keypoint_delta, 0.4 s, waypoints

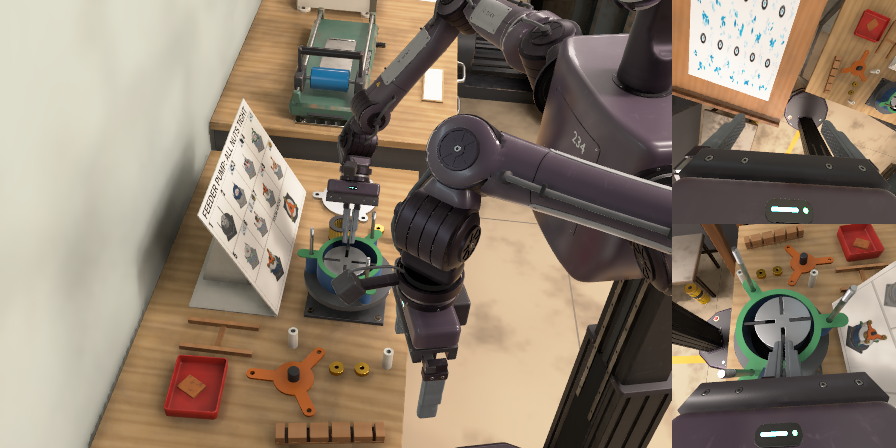R 69 1123 1231, -7 77 -64, -99 0 11, 4. L 117 704 561, 0 100 0, -14 0 99, 110. Base. Camera 1245, 2 66 75, 100 -4 0

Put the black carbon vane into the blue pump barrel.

R501508500494500501503500500 L500500500501499500501500500 B500500500
